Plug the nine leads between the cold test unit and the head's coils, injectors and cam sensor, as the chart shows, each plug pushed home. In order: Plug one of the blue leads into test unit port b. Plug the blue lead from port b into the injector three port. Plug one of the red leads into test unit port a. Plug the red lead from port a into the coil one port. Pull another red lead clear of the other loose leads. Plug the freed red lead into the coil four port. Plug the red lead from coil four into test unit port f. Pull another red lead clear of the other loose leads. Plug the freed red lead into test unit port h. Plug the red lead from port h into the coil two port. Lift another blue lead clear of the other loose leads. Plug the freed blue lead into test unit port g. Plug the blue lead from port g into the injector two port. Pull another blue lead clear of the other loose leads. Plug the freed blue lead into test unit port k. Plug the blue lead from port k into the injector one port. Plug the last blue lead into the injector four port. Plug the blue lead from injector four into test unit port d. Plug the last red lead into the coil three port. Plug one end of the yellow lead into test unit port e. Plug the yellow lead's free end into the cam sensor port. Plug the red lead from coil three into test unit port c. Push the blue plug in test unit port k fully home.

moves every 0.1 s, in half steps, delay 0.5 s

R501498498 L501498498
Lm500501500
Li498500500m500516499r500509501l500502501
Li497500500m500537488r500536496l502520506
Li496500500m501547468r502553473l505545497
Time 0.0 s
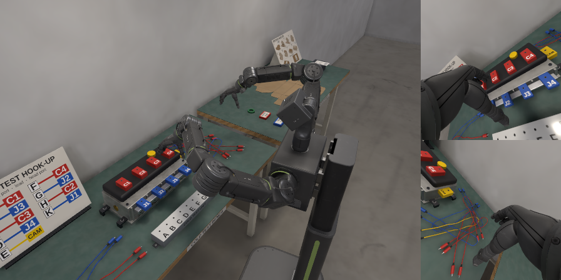C536 R525706612500600500410500543080t513490603i518589604m503590605r489590602l476588586e622659603 L460710513500600500590500457081t513510603i518411604m503410605r489410602l476412586e501669429

Li497500500m502535463r502543457l506551473
Lm501515474r502519463l503531461
Ll501510471
Lm500501495l500500487
Li500501500m500500496r500500496l501500495
R509490501503496502500t500506501i500494501m500494500r500494500l500496502 Lt500494501i500506501
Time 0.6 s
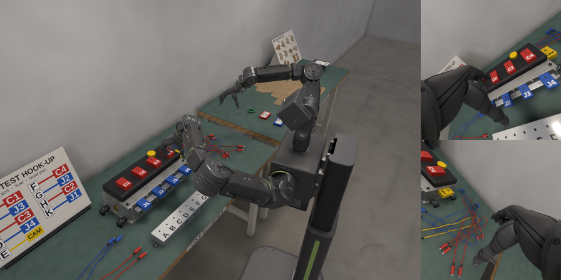C536 R525706612500600500410500543080t513490603i518589604m503590605r489590602l476588586e621659603 L460710513500600500590500457062t513510603i514411604m504460576r491464577l481458582e501669429

R518478504508492505500t500511501i500489501m500488500r500488500l500491504 Lt500489501i500511501
R542484516513486510500t500511501i500487501m500488500r500488500 Lt500488501i500511500
R566506530518482513500t500512500i500489500m500488500r500489500l500495503 Lt500488500
R586536539519480514500t500511500i500489500m500488500r500488500l501493502 Lt500488500i500508499
R594558542520480513500t500512500i500490500m500488500r500488500l501488502e606634533 Lt500488500i500512500
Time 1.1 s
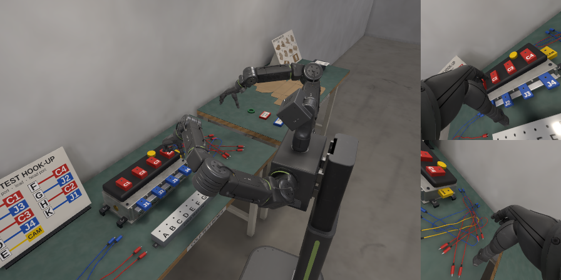C536 R525706612500600500410500543080t513490603i518589604m503589605r489590602l476588586e621659603 L460710513500600500590500457059t513510603i513413605m505464563r491467557l482468551e501669429

R591574540519480512500t500512500i500489500m500488500r500488500l500485501e604620511 Lt500488500i500512500
R586580537517480511500t500511500i500495500m500495500r500495500l500488500e600572475 L501500498t500490500
R585582534518482509500t500502500i500494500m500495500r500495500l500495500 Li500505500
R588580536516484508500t500503500m500496500r500496500l500497500 Lt500498500
R585570534514488508500t500504499i500496499m500498499r500497500 Lt500497499i500505499r500499499
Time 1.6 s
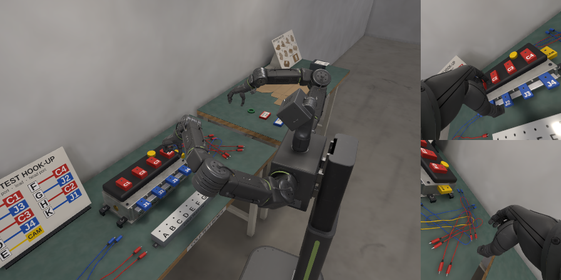C536 R538708619490599511406487532045t513510605i518568606m503568605r490568602l477573591e639675608 L460710513500600500590500457030t513490605i513432605m505464563r491467556l482468550e501669429

R573556531512490507500t501516496i500491498m500496499 Lt501487497i501514497m500500498r500500498l500499498
R552538523508494505500t500503500i500498500m500499500 Lt500496499i500504499m501500500r500500499l500499500
R529520514t501507498i500496499m500497499 Lt501491498i501509498m500500498r500500498l500500499
Rt499493502i500504501m500501501 Lt499507502i499492502m500500501r500500501l500500501
hold
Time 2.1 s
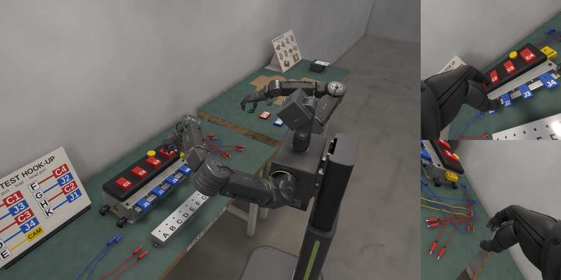C536 R553723626482596520404478518028t513518605i518559606m503559605r490560602l477561592e655683601 L460710512500600500590500457016t513481605i513441605m505464562r491467556l482468550e500669429

hold
Rt500497500 Lt500503500
hold
hold
R502498497 L502498497
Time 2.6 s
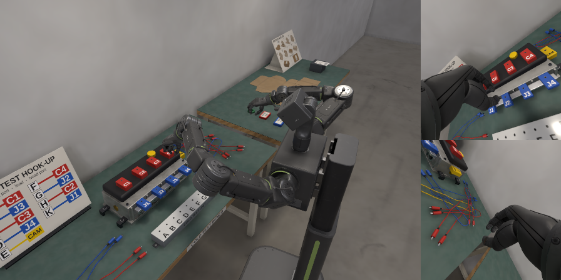C536 R561729630478595524404474514022t512523604i518557605m503558605r490559602l477560592e663684594 L460710513500600500590500457010t513477604i513444605m505464562r492467555l482467550e500669429

L503498495
hold
R502496497
hold
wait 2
B500501500
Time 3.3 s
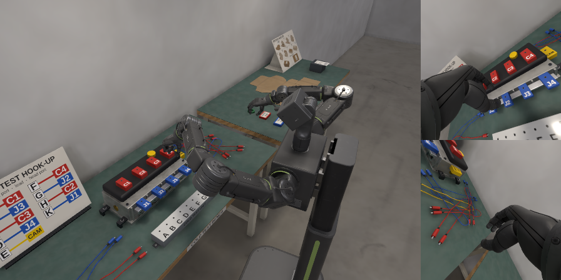C536 R561729630478595524404475514025t512520604i518558606m503558606r490559602l477560592e663684594 L460710512500600500590500457015t513480604i513442606m505464562r492467556l482467550e501669428

B502509502
B504522505
B506536508
B508547510
R496496488 B510555512
B511559513
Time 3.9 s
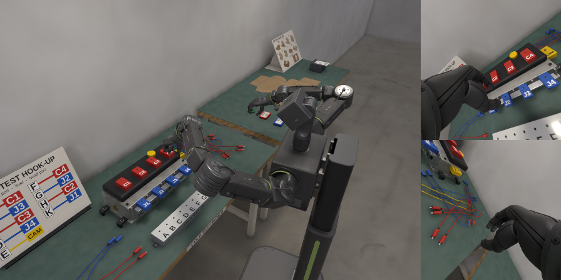C536 R561729630478595524404475514025t512520604i518558606m503558606r490559602l477560592e663684593 L460710512500600500590500457015t513480604i513442606m505464562r492467556l482467550e501669428

B511559513
B510554511
B508546510
B506534508
B503521505
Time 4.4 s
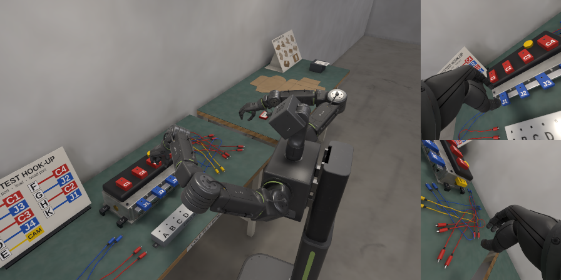C536 R542729609477595523404475510025t512520604i518558606m503558606r490559602l477560592e643684574 L445710487500600500592500460015t513480604i513442606m505464562r492467556l482467550e488669402

hold
hold
hold
hold
hold
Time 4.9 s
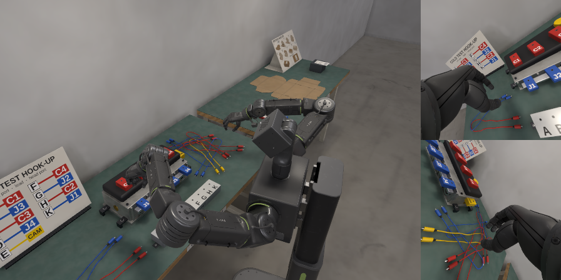C536 R523728585477595523403475507025t512520604i518558606m503558606r490559602l477560592e628684557 L431710461500600500593500464015t513480604i513442606m505464562r492467556l482467550e478669381

hold
hold
hold
L480504490504502500500
L456512480512502500500
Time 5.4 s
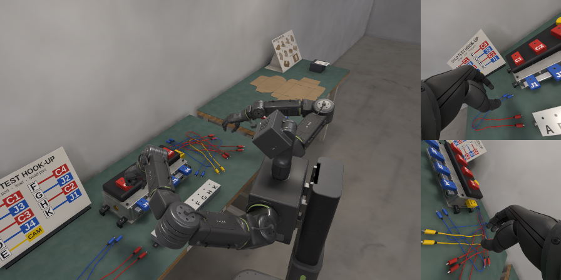C536 R524729586476595522404474507025t512520604i518558606m503558606r490559602l477560592e628684557 L432710462500600500593500464015t513480604i513442606m505464562r492467556l482467550e478669381

L428534467520504498500
L414556461527506498500
L409578457530508497500
L413594458533510497500e483580463
L421608460533510492500e482582472
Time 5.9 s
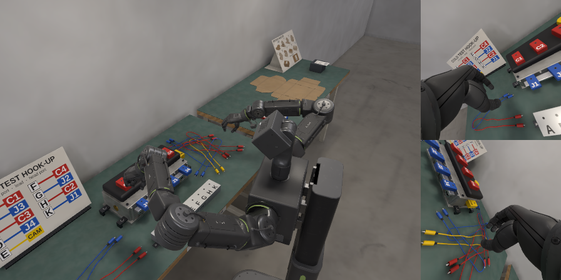C536 R524729586476595522404474507025t512520604i518558606m503558606r490559602l477560592e628684557 L430710461500600501593500463015t513480604i513442606m505464562r492467556l482467550e478671380

L429616463534510491500e482584479
L436622467532508490500e481586488
L441628470532508487500e478590501
L449632476531510484500e476598511
L456634480529510483500e475608522
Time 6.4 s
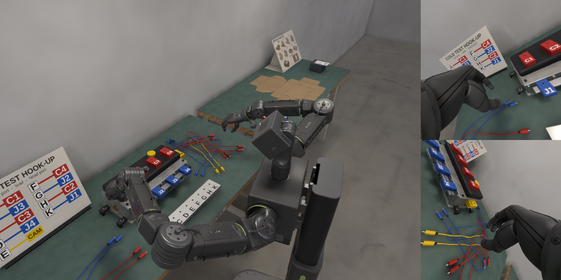C536 R523729586476595522404474507025t512520604i518558606m503558606r490559602l477560592e628684557 L414722455503599517591504459015t513480604i513441606m505464562r492467556l482467550e474682374

L465636488529512480500e478610536
L475634494527512479500
L487618502523510482500
L496596507518508486500
L501560506511504490500
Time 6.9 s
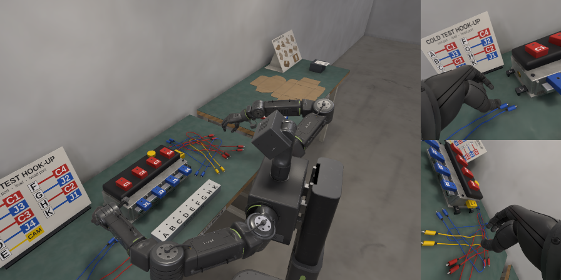C536 R523729586476595522404474507025t512520604i518558606m503558606r490559602l477560592e628684557 L400749450517591539588504453015t513480604i513441606m505464562r492467556l482467550e469704373

L502530504
hold
hold
hold
L514508508
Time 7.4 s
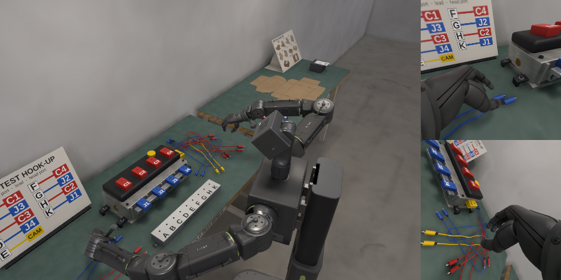C536 R523729586477595522404475507025t512520604i518558606m503558606r490559602l477560592e628684557 L397771450531581550585501447015t513480604i513441606m505464562r492467556l482467550e466720381

L526520519
L534530526500498500500
L534536526
L525536520
L516532517
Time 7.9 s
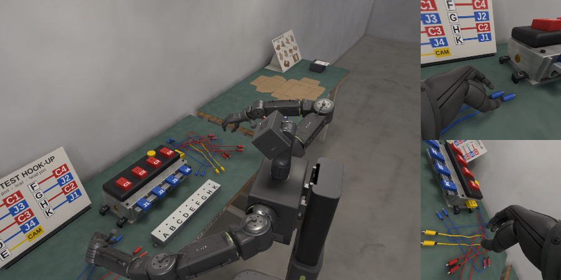C536 R523729586477595522404474507025t512520604i518558606m503558606r490559602l477560592e628684557 L397775451533579552584500446015t513480604i513441606m505464562r492467556l482467550e466723383

L507526511
L502518508
L499512506
L496512507
L496510507
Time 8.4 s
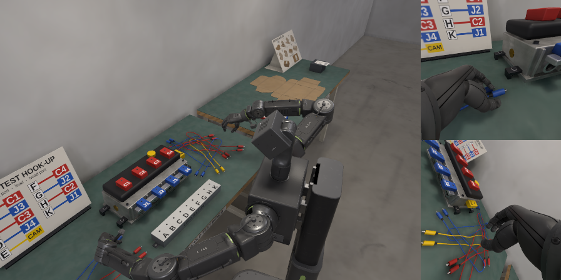C536 R523729586477595522404475507025t512520604i518558606m503558606r490559602l477560592e628684557 L402782455533579552585500447015t513480604i513441606m505464562r492467556l482467550e467726382

L496510507
hold
L501508503i499499500
Lt498497500i499502500
Lt498495500i499504500
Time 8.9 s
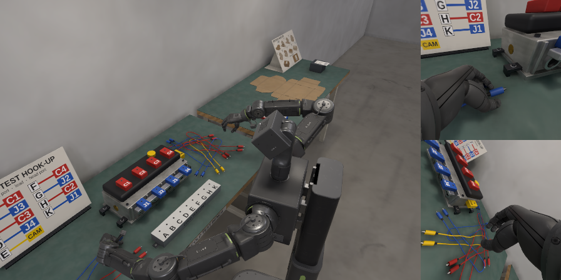C536 R523729586477595522404475507025t512520604i518558606m503558606r490559602l477560592e628684557 L402785457533579552585500447015t513480604i513441606m505464562r492467556l482467550e467728384

hold
Lt498495500i500504500
Lt498495500i500505500
Lt498495500i500505500
Lt498494500i500506500
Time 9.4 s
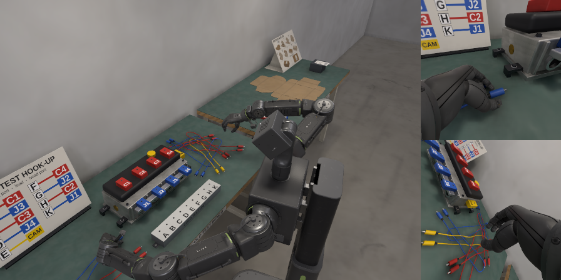C536 R524729586476595522404474507025t512520604i518558606m503558606r490559602l477560592e628684557 L401785458532579552585500447013t514479605i513445605m505464562r492467556l482467550e466729385

Lt499494500i501507500
hold
Lt499491497i501511496m500500499r500500499
Lt500483493i503518492m500500497r500500497l500500498
Lt501477489i504524487l501500498
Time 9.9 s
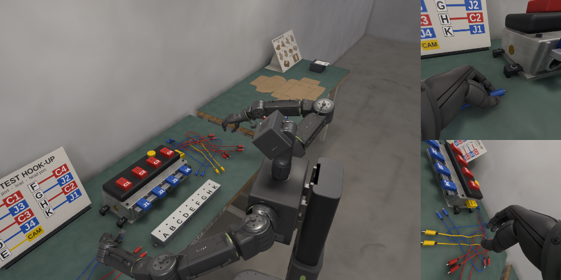C536 R524729586476595522404474507025t512520604i518558606m503558606r490559602l477560592e628684557 L401785458532579552585501447005t514473605i513448606m505464562r492467556l482467550e466729385

Li503523489m500500497
Lt500478491m500500497r500500498l501500498
Lr500500498
Lm500500497r500500498l500500498
hold
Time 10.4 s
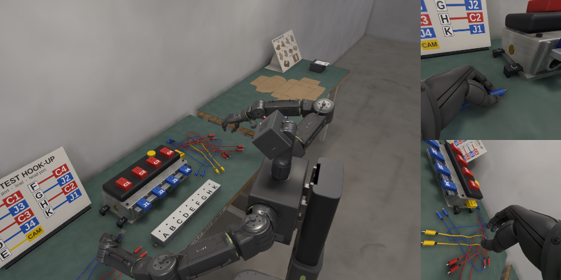C536 R524729586476595522404474507025t512520604i518558606m503558606r490559602l477560592e628684557 L401785458532579552585500447002t515471604i516450606m505464560r492467553l482467548e467729385

Lm500500498r500500498l500500498
L503504499m500500498r500500498
L503494499
L503480499m500499498r500499498l500499498e497480493
L501458498e500468486
L501442498t501484494i502516493e498460485
L502440497t501490497i501511496r500499499l500499499
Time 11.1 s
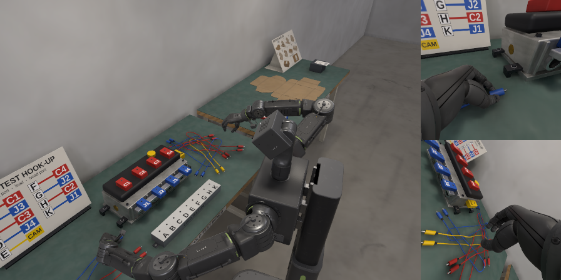C536 R524729586476595522404474507025t512520604i518558606m503558606r490559602l477560592e628684557 L401785458532579552585500447002t515471604i514451606m505463555r492467550l482467545e466729385

L503448499
L503466499r500499500
L501482498r499499500
hold
hold
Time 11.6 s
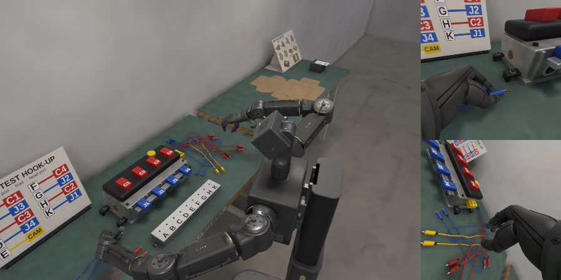C536 R523729586477595522404475507025t512520604i518558606m503558606r490559602l477560592e628684557 L401779458532579552585500447002t514471604i513450606m505462553r492466548l482466543e466725384

hold
hold
L504488500499508509500
L508476503497516517500
L514466504494526525500
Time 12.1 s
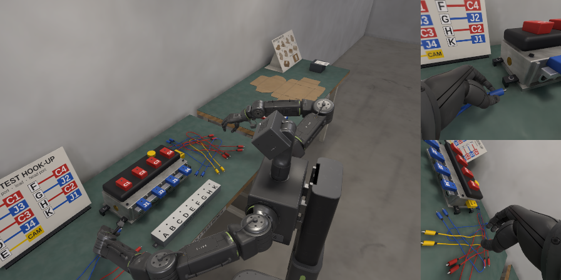C536 R523729586477595522404475507025t512520604i518558606m503558606r490559602l477560592e628684557 L402774458533579552585500447003t514472605i513450606m505462553r491465547l482465542e466721382

L520460505494530529500
L526460507494534532500
L532462508495536535500
L537466509495536535500
L540470511495536535500
L545472511495534535500t501488496i502512496r500499500
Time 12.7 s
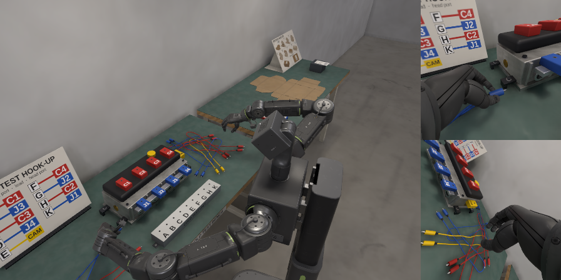C536 R523729586477595522404475507025t512520604i518558606m503558606r490559602l477560592e628684557 L403771458530583547579506439003t514472605i513450606m505462553r491465547l482465542e466720381

L546474512495534535500e507484481
L549476512496534533500
L551478513496536533500t501489497
L552482511497536536500t501488496
L553484514497536536500t501486495i503515495
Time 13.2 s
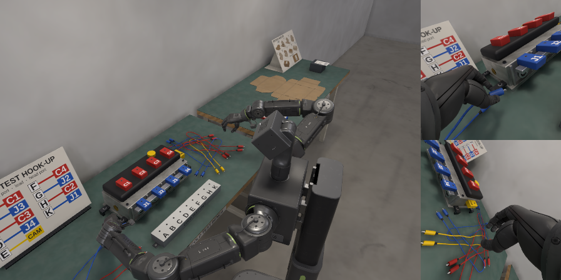C536 R523729586477595522404475507025t512520604i518558606m503558606r490559602l477560592e628684557 L410763460517591537556522420003t514472605i513450606m505462553r491464547l482465542e468717376

L554484512497534536500t501483494i503516494
L555486513498534534500t501481493i503519492
L555488513499534535500t501484494i502517493
L555490513499534535500t501486495i501515494
L555492513498534537500t501488496i500512495r500500499
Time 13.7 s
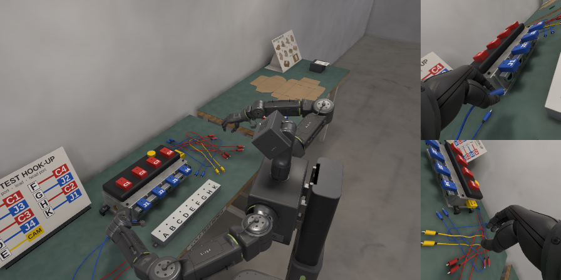C536 R523729586477595522404475507025t512520604i518558606m503558606r490559602l477560592e628684557 L418760463504595532531530410003t514472605i513450606m505462553r491464547l482465542e470715372

L555494510498532537500
L555496510500532538500t501489497i502511497
L555498510501532536500t500489497
L554500512501534536500
L552504511501534536500i502512496e507498488
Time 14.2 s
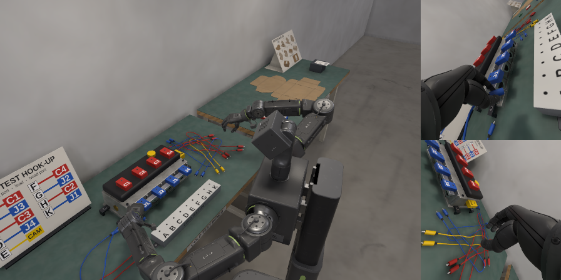C536 R523729586477595522404475507025t512520604i518558606m503558606r490559602l477560592e628684557 L430757466485594532498532405003t514472605i513450606m505462553r491464547l482465542e473715367

L552506511501532536500e506498490
L550506510503532537500e507506493
L549510509502532539500e507510493
L545512507503532537500
L542518508503532537500
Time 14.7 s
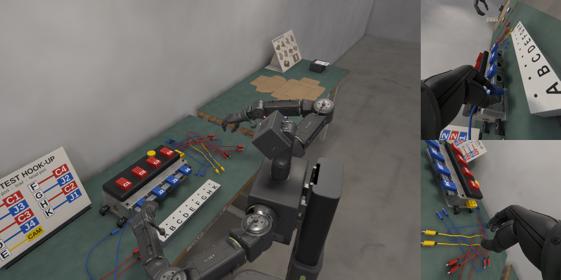C536 R523729586477595522404475507025t512520604i518558606m503558606r490559602l477560592e628684557 L439757468471588537471529409003t515472605i513450606m505462553r491464547l482465542e474716365

L541520506503532537500
L535524505505530538500
L528530504505530538500
L522532502504528535500
L516532501504524531500
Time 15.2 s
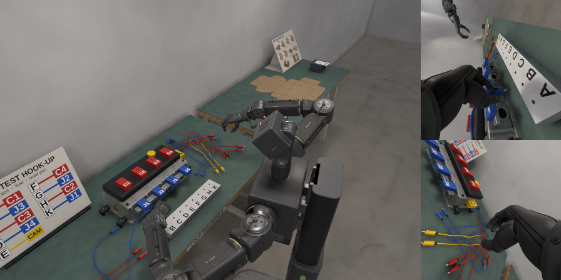C536 R523729586477595522404475507025t512520604i518558606m503558606r490559602l477560592e628684557 L448759470458578547445519419003t515472605i514450606m505462553r491464547l482465542e476717363

L510522499503516521500
hold
hold
L501500498
hold
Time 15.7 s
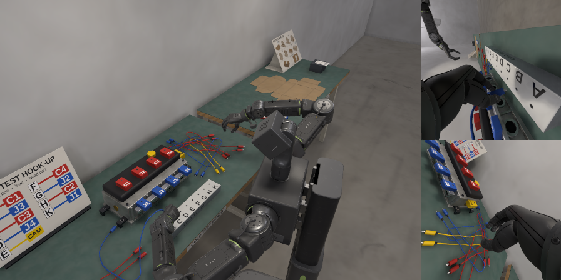C536 R523729586477595522404475507025t512520604i518558606m503558606r490559602l477560592e628684557 L454764472450563560425502434003t515472605i514450606m505462553r491464547l482465542e478722362

hold
L498504499497500501500
L497506498496500502500
L494510499495500504500
L494510499495500504500
L497510498
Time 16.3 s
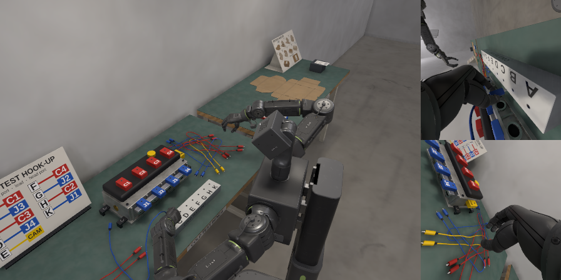C536 R523729586477595522404475507025t512520604i518558606m503558606r490559602l477560592e628684557 L455766472449560562422499437003t515472605i514450606m505462553r491464547l482465542e478724362

L499510497
L501510498
L501508498
L501508498
L501508498501500498500
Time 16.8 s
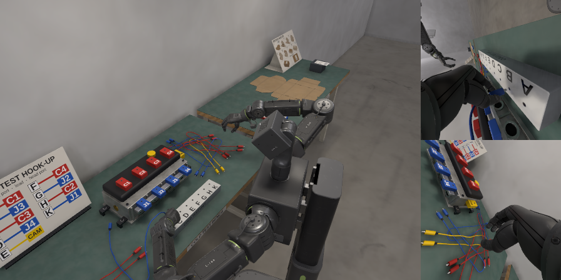C536 R523729586477595522404475507025t512520604i518558606m503558606r490559602l477560592e628684557 L453768472448560561422496437003t515472605i514450606m505462553r491464547l482465542e477724362

L501510498
Lt500488496i502513495
L500508500501500498500t501486495i502515494
Lt502484494i503517493
Lt503482493i504519492
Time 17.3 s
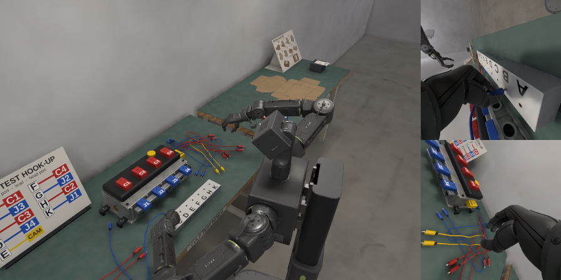C536 R524729586476595522404474507025t512520604i518558606m503558606r490559602l477560592e628684557 L453770472448560560422496437003t514472605i514450606m505462553r491464547l482465542e477725363

Lt504480492i504521491
L499502497t504478491i505523489
hold
hold
hold
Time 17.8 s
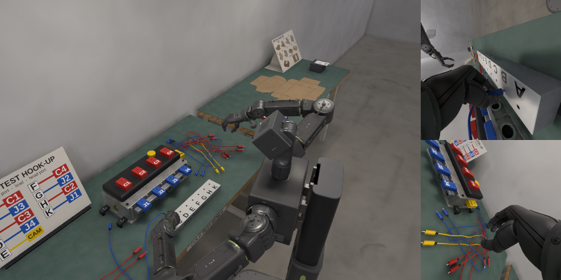C536 R524729586476595522404474507025t512520604i518558606m503558606r490559602l477560592e628684557 L453771472449560561422497437002t513471604i513450606m505462553r491464547l482465542e477725363

L502506497t504473487i506527486
L500510496t504472486i506528485
L500512496501500498500
L499512497
L498512499
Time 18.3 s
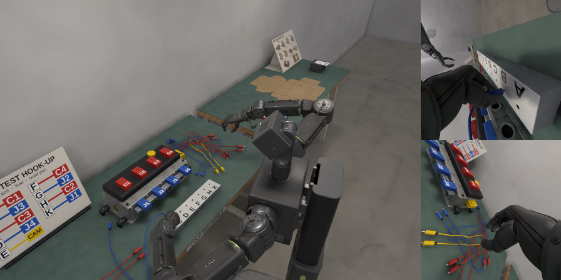C536 R524729586476595522404474507025t512520604i518558606m503558606r490559602l477560592e628684557 L453771472449560561422497437002t513471604i513451606m505462553r491464547l482465542e477725363

L497512498
L498514499
L499512497499500497500
L499514497t507474487i506529484
hold
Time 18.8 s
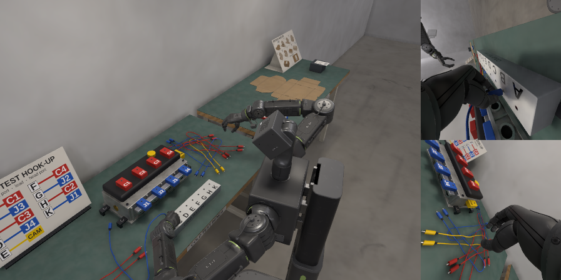C536 R524729586476595522404474507025t512520604i518558606m503558606r490559602l477560592e628684557 L454771472449560561422498437001t512470604i513450606m505462553r491464547l482465542e478726363

L499514494
L497514493t509474488
L496514495
L494514499
L494516499t505473487
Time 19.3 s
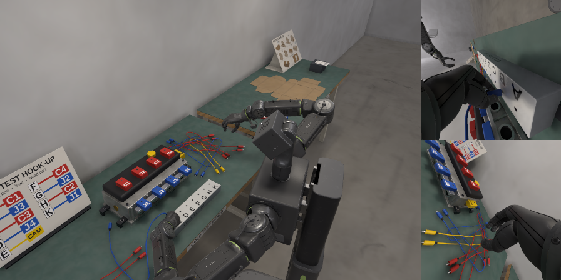C536 R524729586476595522404474507025t512520604i518558606m503558606r490559602l477560592e628684557 L454772472449560562422499437001t511470603i513450606m505462553r491464547l482465542e478727363

L497510501501500498500
hold
L498510499
hold
hold
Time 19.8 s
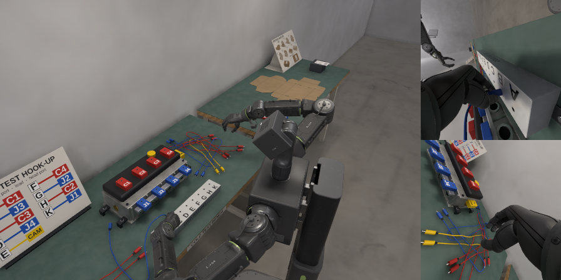C536 R524729586476595522404474507025t512520604i518558606m503558606r490559602l477560592e628684557 L453773471450560562422499437001t512470604i513450606m505462553r491464547l482465542e478727363

hold
L500506500t504479491i504523490
L500504500t501493498i501508498
L500500500500500500500t500501500i500499500
L500498500t500501500i500499500
Lt501501500i500499500
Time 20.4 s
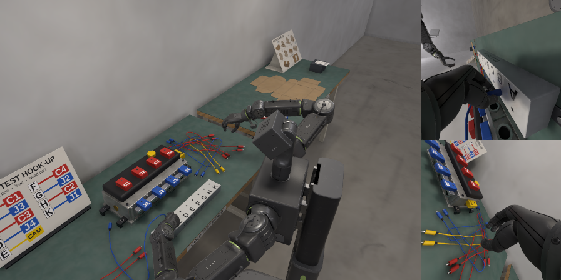C536 R524729586476595522404474507025t512520604i518558606m503558606r490559602l477560592e628684557 L453773471450560562422500437001t510470604i513450606m505462553r491464547l482465542e478728363

L504494498t501502500i500498500
L513484487t500506500i499495499m500500501r500501501l500500501e506482487
L523470474t501508500i500494499m500500502l500501503
L528458466t501506500m500501506r500500504l501503504
L530454462499496497500i500498500m500501504r500501503l500501504
L526456466499486490500t501501500m500500505r500501506l500500502
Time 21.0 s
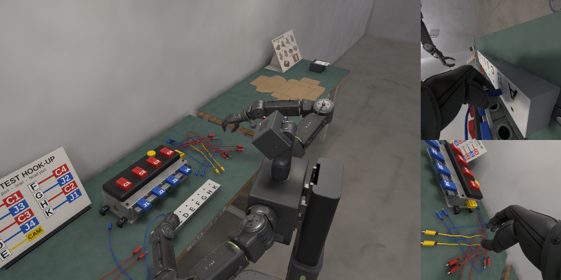C536 R523729586477595522404475507025t512520604i518558606m503558606r490559602l477560592e628684557 L453773472450560562422500437005t511472604i513447606m505462553r491464547l482465542e478728363

L517462473497476479500m500500505l500500501
L507468478498468473500r500501504l501500501
L496472483497462470500m500500502r500500502
L486476484498460468500l500500501
L480478487498460468500l500500501
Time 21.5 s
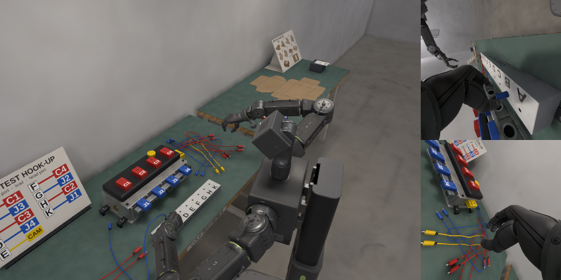C536 R524729586476595522404474507025t512520604i518558606m503558606r490559602l477560592e628684557 L458766466449561561423501436015t512480604i513441605m505464558r491465550l481467547e482722356

L473480490498460468500l500500501
L468484492500460469500l500500501
L464486494502460471500
L461488495503460469500l501500501
L457488494505460470500
